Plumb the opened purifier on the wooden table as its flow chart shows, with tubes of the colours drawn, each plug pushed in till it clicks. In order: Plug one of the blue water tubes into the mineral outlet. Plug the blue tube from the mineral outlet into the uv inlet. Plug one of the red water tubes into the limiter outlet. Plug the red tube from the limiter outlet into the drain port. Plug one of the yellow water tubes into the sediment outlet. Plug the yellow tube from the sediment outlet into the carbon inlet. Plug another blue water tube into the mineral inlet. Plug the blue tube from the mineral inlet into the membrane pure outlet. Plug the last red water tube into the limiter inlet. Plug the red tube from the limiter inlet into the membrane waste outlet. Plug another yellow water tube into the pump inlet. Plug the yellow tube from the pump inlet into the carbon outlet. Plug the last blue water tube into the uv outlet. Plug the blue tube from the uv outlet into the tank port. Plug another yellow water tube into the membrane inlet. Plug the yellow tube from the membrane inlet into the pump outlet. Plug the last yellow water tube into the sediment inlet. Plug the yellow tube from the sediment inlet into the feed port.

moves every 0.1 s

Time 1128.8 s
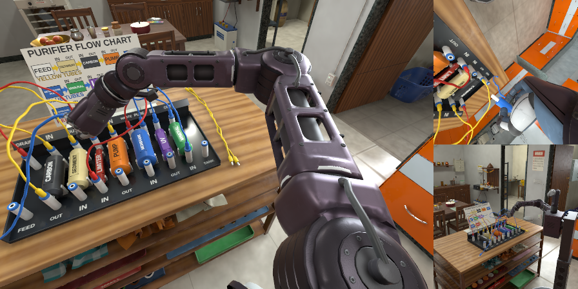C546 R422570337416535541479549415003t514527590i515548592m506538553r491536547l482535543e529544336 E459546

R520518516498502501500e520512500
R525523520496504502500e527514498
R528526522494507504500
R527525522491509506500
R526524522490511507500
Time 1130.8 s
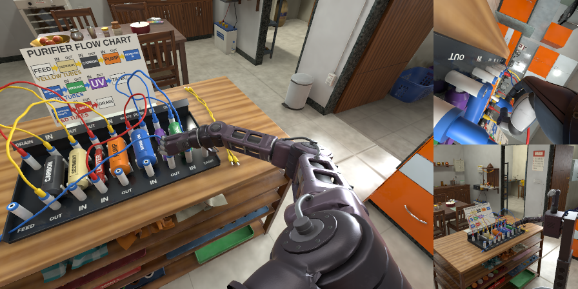C546 R453619367427534559436496423003t514527590i515548592m506538553r491536547l482535543e551589322 E459546

R499503500498500502500
R499507500497501504500
R499508500497501503500e495513494
R499506499e495510495
R499503500e496507497
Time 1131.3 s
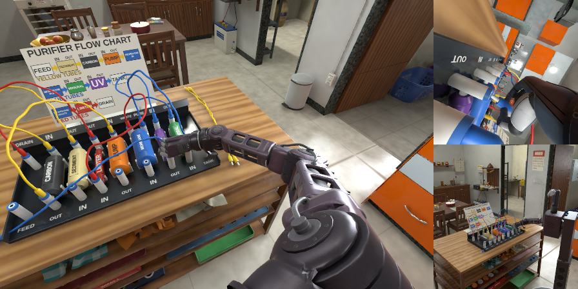C546 R453622368426534558436491424003t514527590i515548592m506538553r491536547l482535543e549593320 E459546

R498502500e496506497
R498502500e496505498
R498501500e497504498
R499501499e498505498
R501501498e499505497
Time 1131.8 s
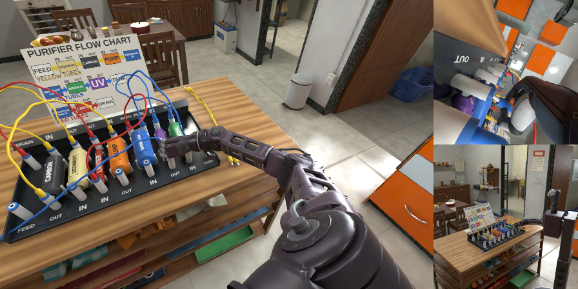C546 R452623368426534558436491424003t514528590i515548592m506538553r491536547l482535543e547596319 E459546

R502501497e501505496
R503501496501500501500e503505495
R504501495e504506495
R505501496e504505495
R504501496e503505495
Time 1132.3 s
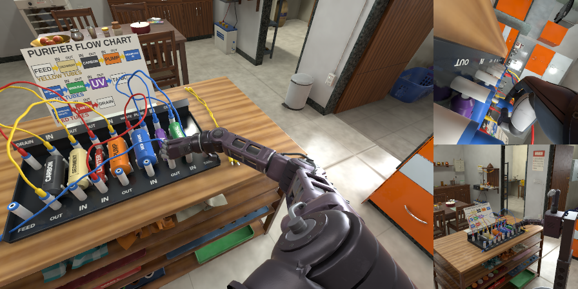C546 R454623367426533558436491424002t513528590i515548592m506538553r491536547l482535543e549598317 E459546

R504501496e502505495
Re502503496
hold
hold
R501501499500500500500
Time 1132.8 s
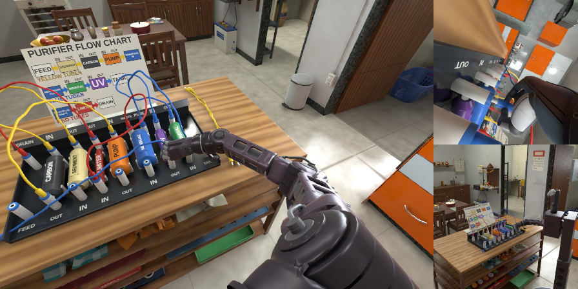C546 R455623366426532558436491424002t513528590i515548592m506538553r491536547l482535543e550599315 E459546

hold
hold
R502503499
R503505499
R503507499
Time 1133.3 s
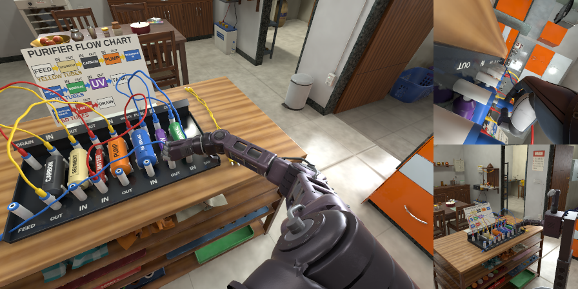C546 R455624366425532558436491424002t513528590i515548592m506538553r491536547l482535543e549600315 E459546

R502507499
R501508500
R501509501
R501510501
R501511502
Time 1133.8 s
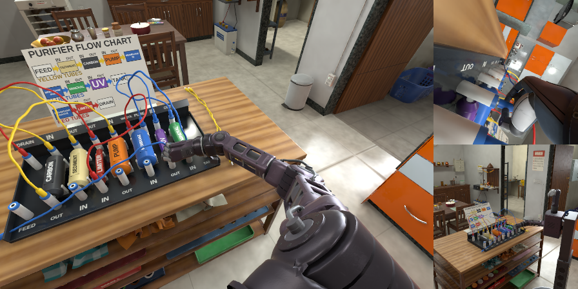C546 R455626367425532558436490424002t511528589i515548592m506538553r491536547l482535543e548601315 E459546

R501510502
R501509502
R501508501t507518490
R501508500e498506495
hold
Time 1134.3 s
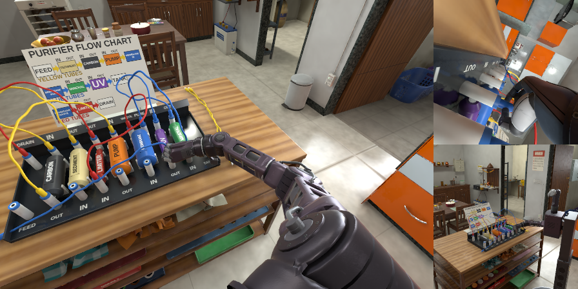C546 R455627367425532558436490424002t512528589i515548592m506538553r491536547l482535543e547602314 E459546

hold
hold
E507500
E530500
E564500
E598500
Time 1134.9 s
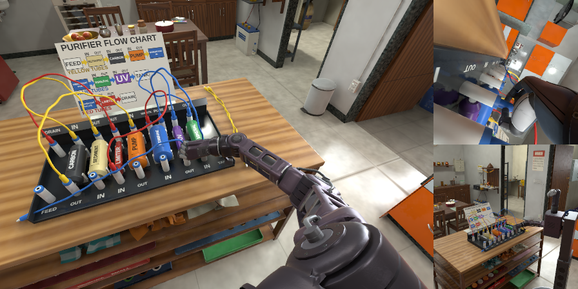C546 R476627372435532569426490434002t512529589i515548592m506538553r491536547l482535543e559603306 E468546

E624500
E635500
E630500
E609500
E575500
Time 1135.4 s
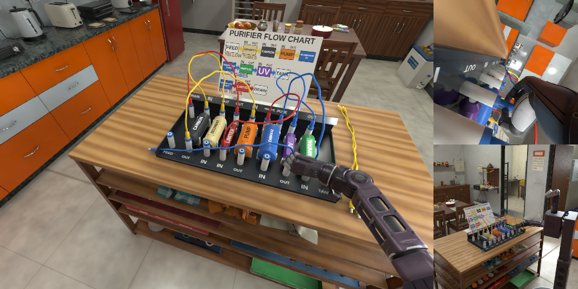C546 R567627357489532594401490492002t512528589i515548592m506538553r491536547l482535543e593603254 E505546

hold
hold
hold
hold
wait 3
R500504500
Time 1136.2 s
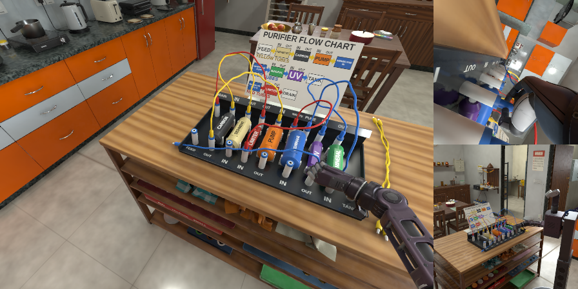C546 R579627350498532595400490502002t512528589i515548592m506538553r491536547l482535543e595603245 E510546

R499501499
R499499499t508519490
R499498499t506515493i504484489
Rt501505498i501494497
Rt499499499i500501500
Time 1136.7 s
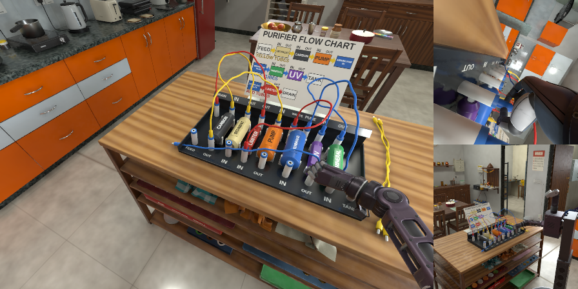C546 R578626349499532595400491502003t514527590i515548592m506538553r491536547l482535543e595602244 E510546

Rt499497499i500503500
R499499500t499496499i500505499
Rt500491501i499511499m500499504r500498502l500499503
Rt500494501i498511499m500498506r500499503
Rt501497501i499506500m500499507r500498506l501498505
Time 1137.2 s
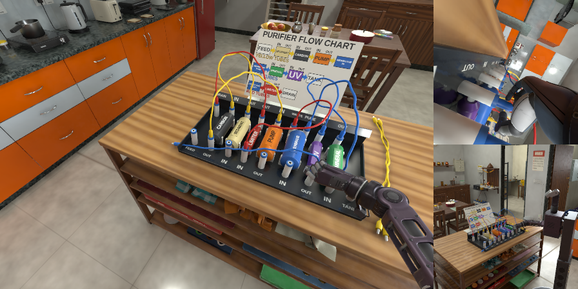C546 R578626349499532595400491502016t513519590i514559591m506537556r491535549l481534545e595602244 E510546

Ri500501500m500500505l501499503
Ri500498500m499500504r500500502
R499500499r500500502l500500501
R499499496l500500501
R498496491
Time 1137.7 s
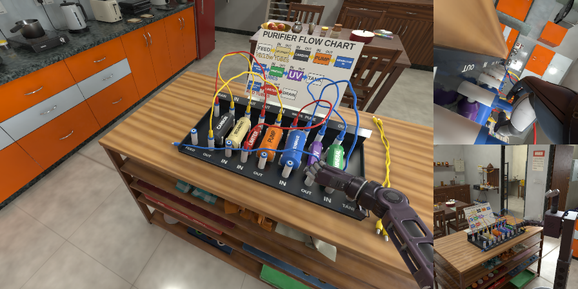C546 R578626349499532595400491502016t513519591i514559591m505536562r491534554l482533548e595602243 E510546

R498492483r500500502l500500501
R499488477l500500501
R499480476499501500500
R499472478498503500500l501500501
R498460483497505501500e527462481
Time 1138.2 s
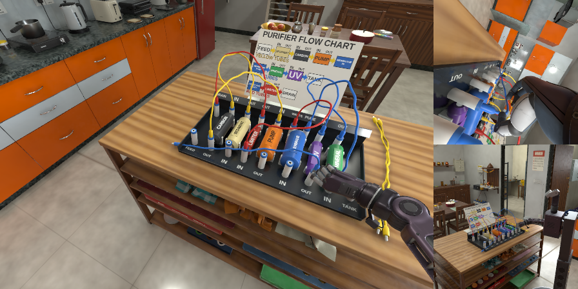C546 R578618338501534594400491504016t514519591i514559591m505536562r491534555l482533549e602596232 E510546

R497450486495506501500
R497444488494507501500
R497443489494508501500
R497445490494508502500
R497449490494507502500
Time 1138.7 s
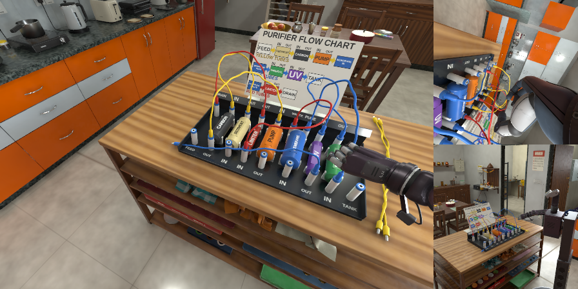C546 R578590332513543589402491518016t514519591i514559591m505536562r491534556l482533550e615565227 E510546

R497461493495506502500
R498474495497504501500
R498488498
R498496500
hold
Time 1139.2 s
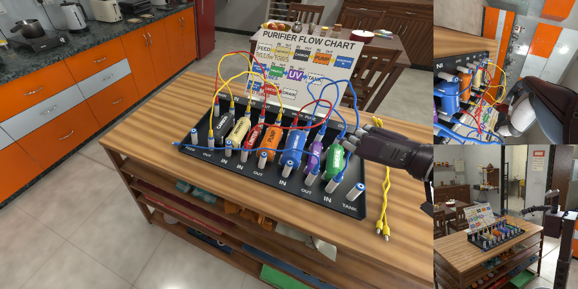C546 R578578329517547586404490524016t514519591i514559591m505536562r491534556l482533550e616558225 E510546

hold
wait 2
R498500501
R498501501
hold
R498500500
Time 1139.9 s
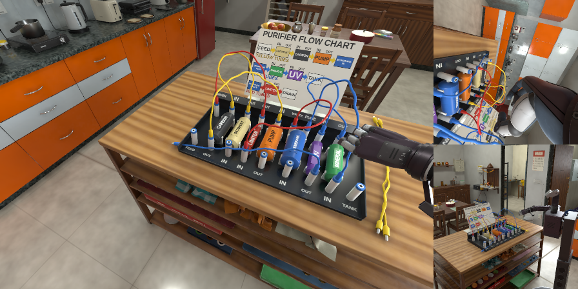C546 R578579330517547586404490524016t514519591i514559591m505536562r491534556l482533550e616558225 E510546

hold
hold
B500501500
B501506499
B502512497
B503518496
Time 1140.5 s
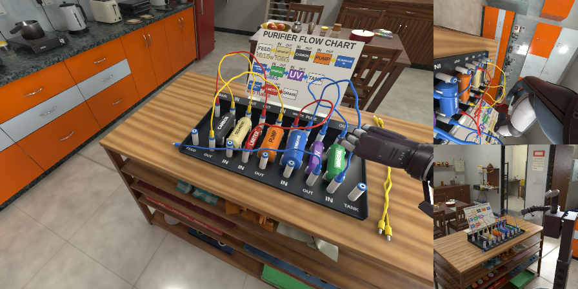C546 R577579330517547586404490524016t514519591i514559591m505536562r491534556l482533550e616559226 E510546

B503525495
B504531493
B505537492
B507542491
B507548489
